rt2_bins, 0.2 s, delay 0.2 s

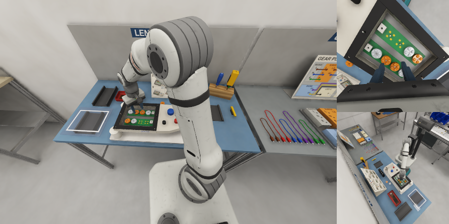R 466 261 120, 0 0 -100, -55 84 0, 44. Base. Head -8 51. Camera -2 139 641, 62 -9 -78, -14 -99 0

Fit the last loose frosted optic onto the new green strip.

0 161 103 127 129 129 80 153 128 128 128 128 128
